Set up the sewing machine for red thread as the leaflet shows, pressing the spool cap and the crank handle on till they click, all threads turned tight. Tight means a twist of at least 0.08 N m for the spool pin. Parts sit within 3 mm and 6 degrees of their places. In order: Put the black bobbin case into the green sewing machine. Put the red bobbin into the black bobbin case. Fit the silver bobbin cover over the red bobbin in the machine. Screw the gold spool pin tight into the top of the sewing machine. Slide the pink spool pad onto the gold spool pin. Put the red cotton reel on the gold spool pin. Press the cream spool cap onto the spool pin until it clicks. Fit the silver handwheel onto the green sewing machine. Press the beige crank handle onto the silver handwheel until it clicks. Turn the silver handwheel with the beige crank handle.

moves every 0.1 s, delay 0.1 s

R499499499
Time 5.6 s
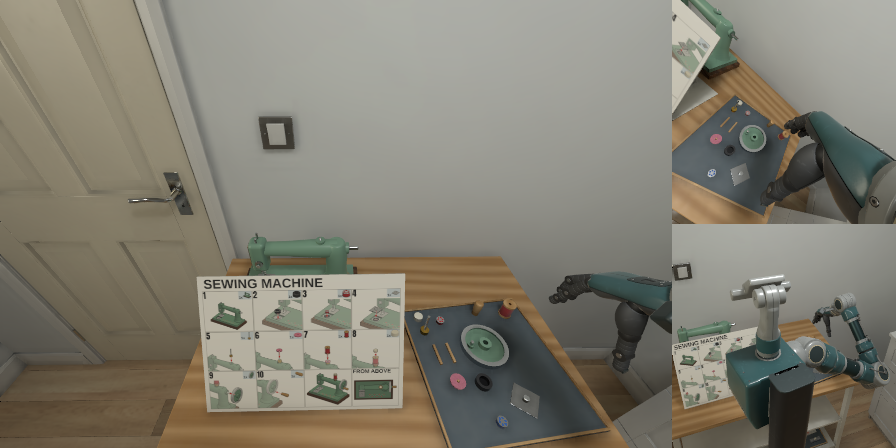C537 R601600315500600501485499599096t515488623i521606624m504606625r487607622l472604602e615601227 E492537

Rm500498500
Ri498500500m500481499r500489501l500498501
R499500500i496500500m500456485r500458494l502476507
Ri495500500m502445462r502437467l506446496
Rm502459456r503449447l507439468
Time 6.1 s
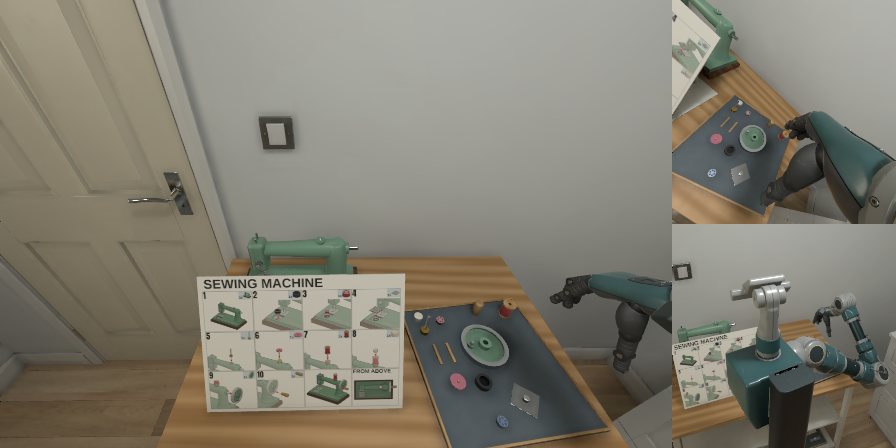C537 R601600315500600501485499599092t515488623i519606624m504584623r487590622l472598605e615601227 E492537

Ri498500500m502482469r502476456l505461455
Rl501489465
Rm500499494r500500496l500501484
Ri500499500m500500495r500501496
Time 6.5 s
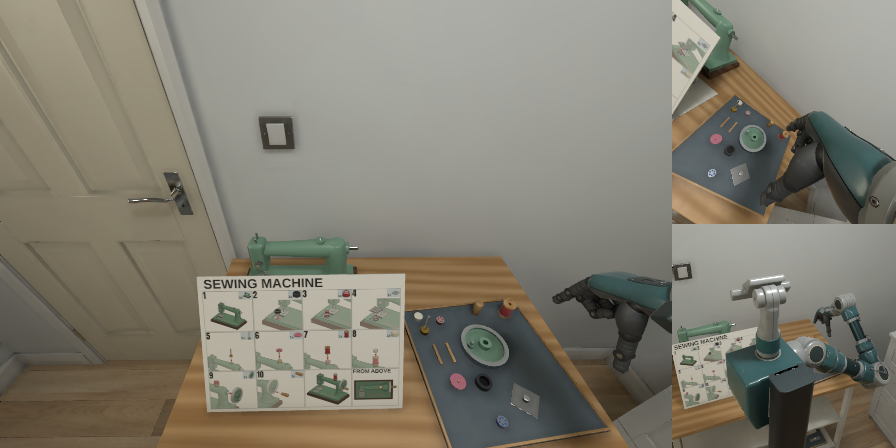C537 R601600315500600501485499599072t515488623i516604624m506544580r490539572l479538570e615601227 E492537

R497501501499502500500t500506501i500494501r500501496l501500497
R493503504498505499500t500511501i500489501
R489506509496509499500t500512501i500486498
R486509513494513499500t500511499i499486492l500500499
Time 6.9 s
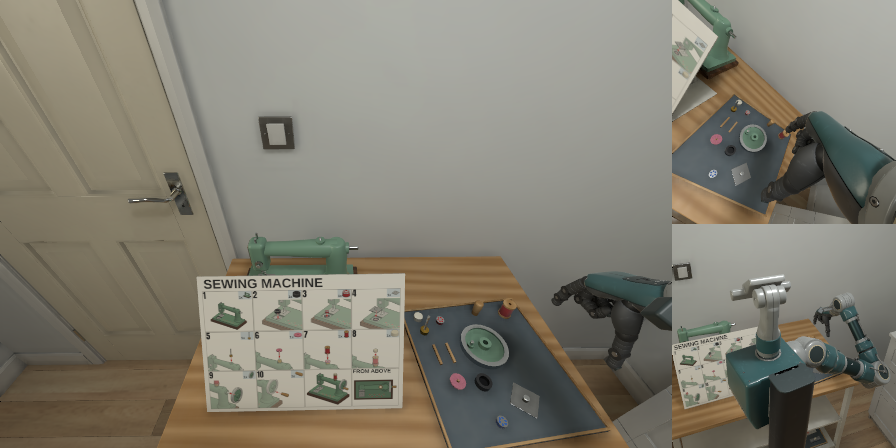C537 R600600316500600499489501599063t515494624i516599625m506544574r490540567l479539560e615600228 E492537

R484512515493515499500t500511494i500486485
R483514515493516499500t500513485i501490485
R483517513494517499500t500511484i500497492
R483520511496518498500t499503491i500498497
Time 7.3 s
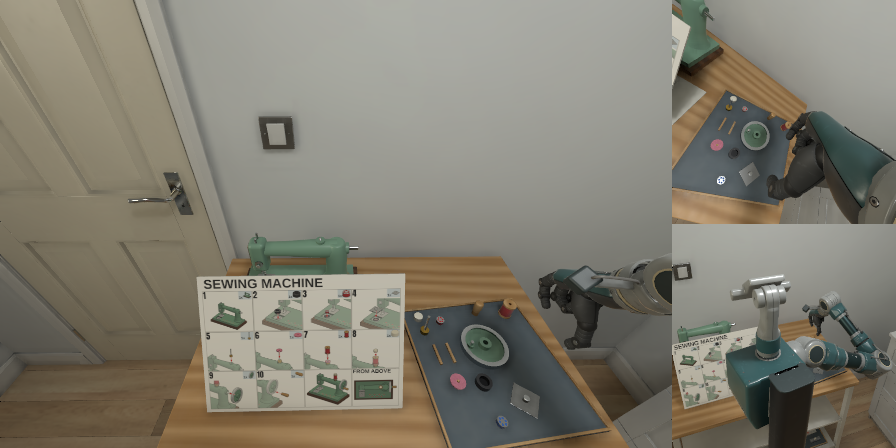C537 R594605322500599489510511599037t516510618i516579611m506544574r490540566l479539560e620592235 E492537

R485522509498519498500t500500498i500500499
R487523507499519498500t500502501i501496499m500500499r500500499l500500499
R489524505499518498500t501502498i500499500m501500500r500501500l501500500e506477515
R490525503500518498500t500503499i500499500e506474515
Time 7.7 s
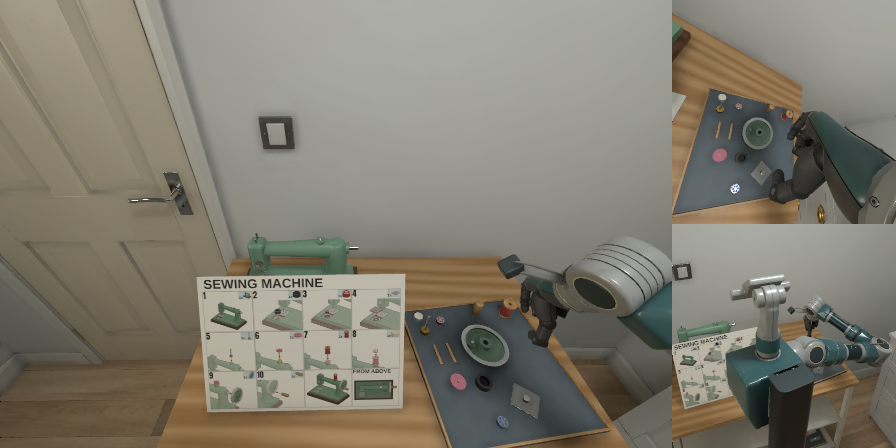C537 R588615326499599484536515592031t515514610i516577608m506544574r490540566l478539559e623583242 E492537

R492527501501519498500t501500498i500501500m500500501r500500501l500500501
R494528499502519497500t500500499e503475518
R497527497503518497500i500501500e499494514
R498528496504518498500e496520506
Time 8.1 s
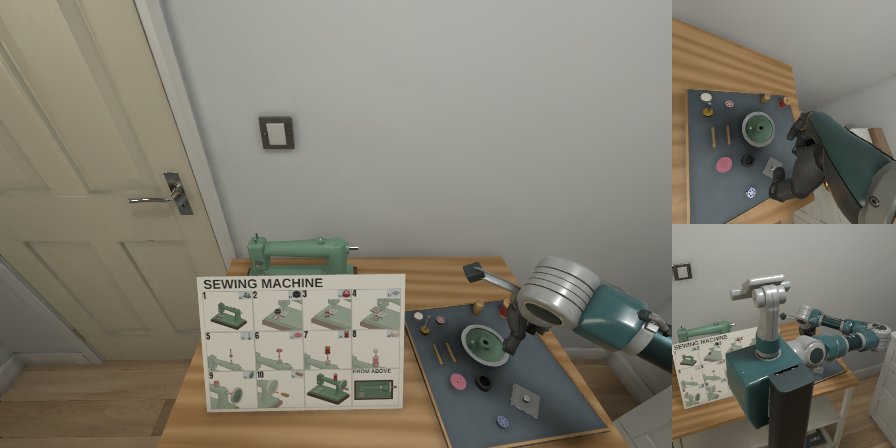C537 R585627327498599485560513579029t516516608i516577608m506544574r490540567l479539560e625570251 E492537

R498531495505518498500e493535502
R498531493505517498500
R499533492506517498500
R500537491506517497500
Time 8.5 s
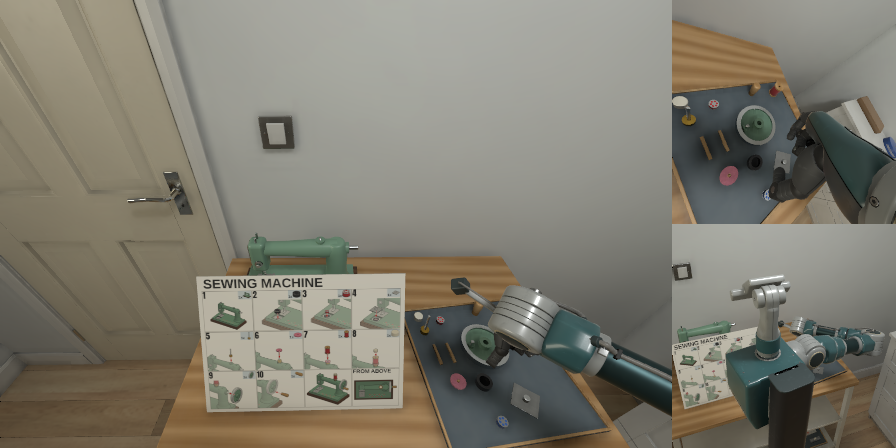C537 R585639325498600493579506561029t516516607i516577608m506544575r490540567l478539560e622582252 E492537

R501538492505513498500
R500535495503507499500
R500527498
R499516499501501499500
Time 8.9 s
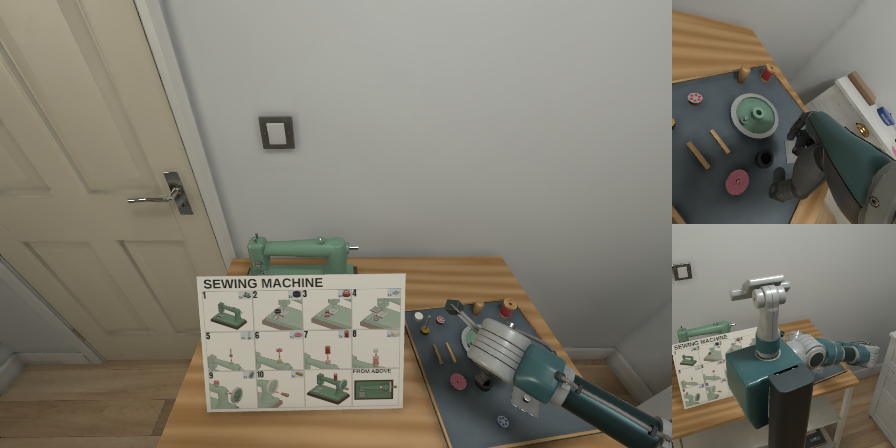C537 R586655323499600500589501546029t516516607i516577608m506544575r490540567l478539560e618595249 E492537

R499507499
hold
hold
hold
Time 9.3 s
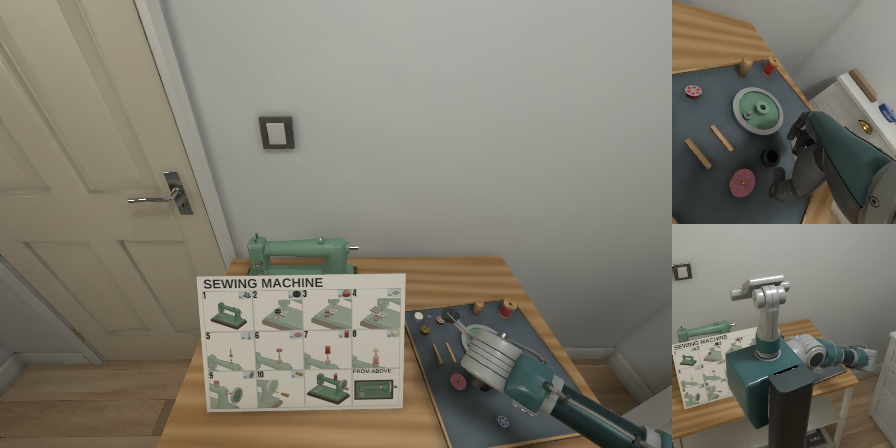C537 R586659323500600500589500545029t516516607i516577608m506544575r490540567l478539560e616598249 E492537

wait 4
R498499499
hold
hold
R499500499
R499506499
R500513500
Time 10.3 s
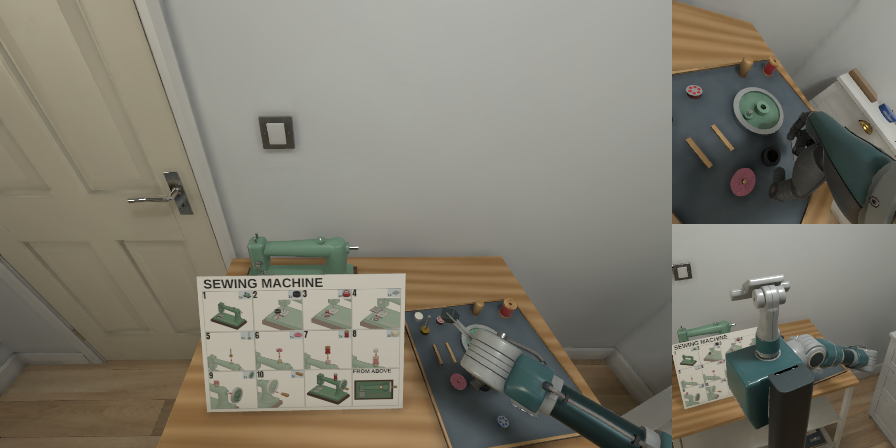C537 R586659323500600500589500545029t516516607i516577608m506544575r490540567l478539560e616598249 E492537

R500519500
R500520500500499500500
R499515499
R499508499500500500500e499500501
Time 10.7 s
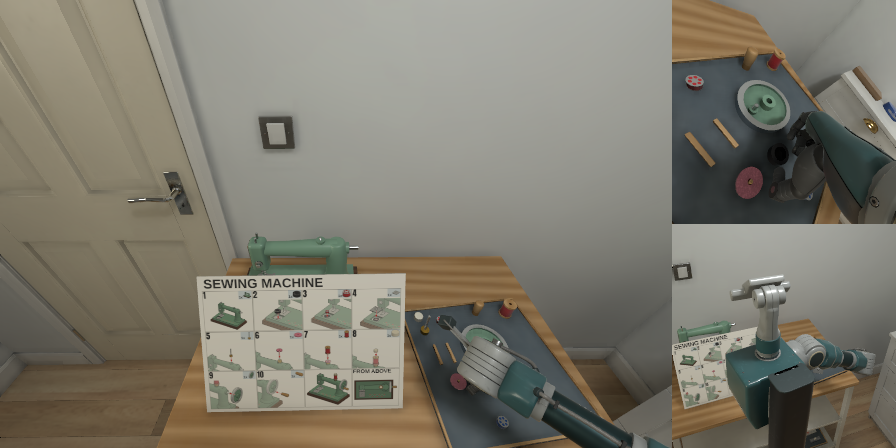C537 R586667323500600500589500545029t516516607i516577608m506544575r490540567l478539560e614602248 E492537

R499503499
hold
hold
hold
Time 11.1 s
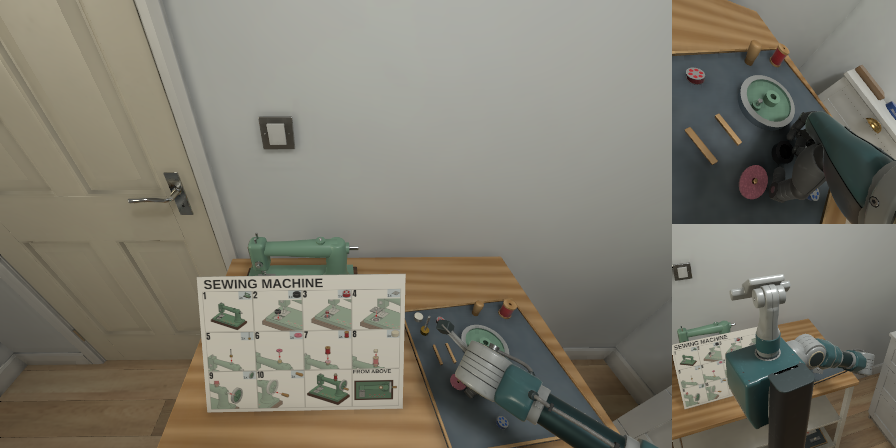C537 R586669323500600500589500545029t516516607i516577608m506544575r490540567l478539560e614602248 E492537

Rt501506499i500495500
hold
Ri501495500
Ri500495500
Rt500501500i501495500
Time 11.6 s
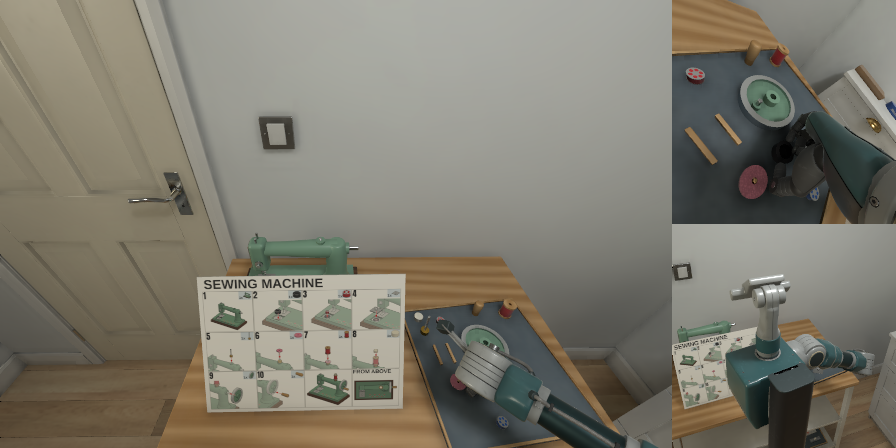C537 R586669323500600500589500545021t517522606i517572608m506544575r490540567l478539560e614602248 E492537

Rt500501500i500495500
Rt500502500i500495500
Rt500501499i500499499m500500499r500500499l501500499
Rt500503499i500497498m500500497r500500497l501500498
